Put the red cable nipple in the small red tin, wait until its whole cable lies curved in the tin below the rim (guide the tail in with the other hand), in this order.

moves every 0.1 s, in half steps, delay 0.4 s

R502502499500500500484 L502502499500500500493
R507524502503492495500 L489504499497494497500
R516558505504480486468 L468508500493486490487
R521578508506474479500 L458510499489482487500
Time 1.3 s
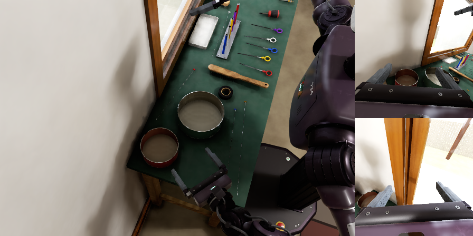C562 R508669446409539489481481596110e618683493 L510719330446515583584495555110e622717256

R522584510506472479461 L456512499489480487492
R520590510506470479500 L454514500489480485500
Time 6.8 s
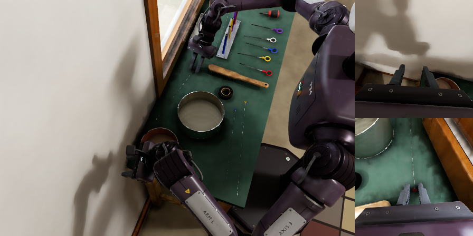C562 R518777456469582452416500554020e612705486 L461731329434574512518500598045e544708262

hold
hold
hold
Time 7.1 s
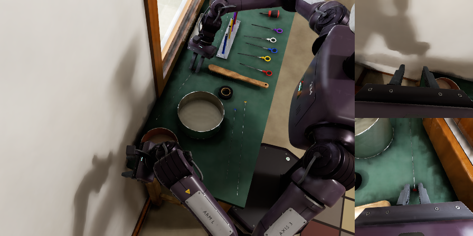C562 R518777456469582452416500554020e612705486 L461731329434574512518500598045e545708262

hold
hold
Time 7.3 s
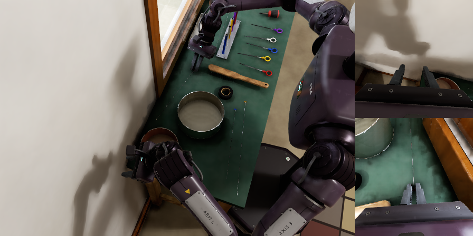C562 R518777456469582452416500554008e612705486 L461731329434574512518500598045e545708262

R501480497499502503500 L505500496500512500500e505484488
R499454498 L509498495497522499500e511470469
R502434499 L512498492497526499500e516472470
R502422499 L512498492499528498500
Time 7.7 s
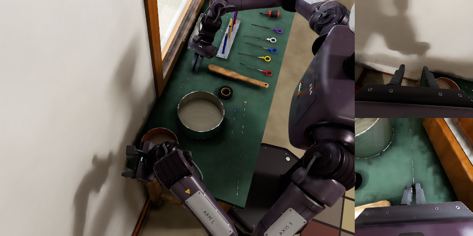C562 R518777456469582452416500554008e612705486 L461731329434574512518500598045e545708262

R504410499498500501500 L511498494499528498500
R502398499497500503500e502460514 L511500494499526498500
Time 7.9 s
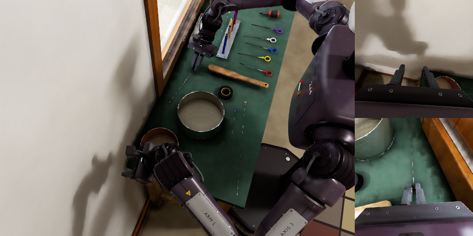C562 R518774456468582452416500555008e613704487 L462731328435575515524501597045e545707261

R502396499491500505500e509456514 L511498494499526498500
R503396497486498509500 L513500494497526499500
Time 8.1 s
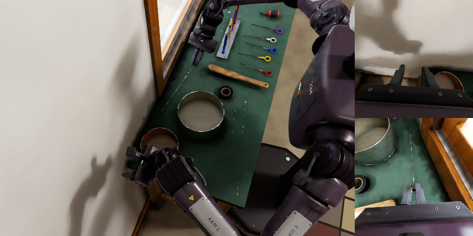C562 R518766456468582452416499555008e614702488 L463731328437575521533501594045e547703257

R501404477488496508500e498472507 L513498494497526499500
R497418453493494504500e485472505 L513498494499526498500
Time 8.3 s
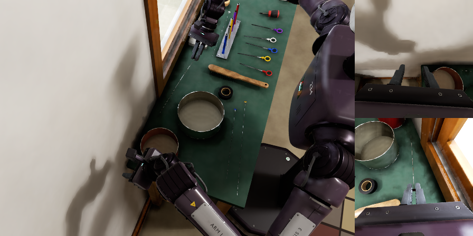C562 R518758456467581451417499555008e615698489 L464730327440576526541501591045e550702254

R493442427496492501500e471484501 L510500493499526498500
R489466407498492501500 L510500493499526496500
